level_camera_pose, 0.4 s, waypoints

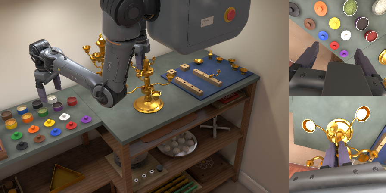R -43 683 1275, 0 100 0, 46 0 89, 11. L -435 728 1135, 0 100 0, 36 -1 93, 94. Base. Camera 898, -2 56 83, 100 3 0
R489671569500600500546500589011 L391682534500600500536499593094 B500500500

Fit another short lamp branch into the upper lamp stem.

R489671570500600500546501589000
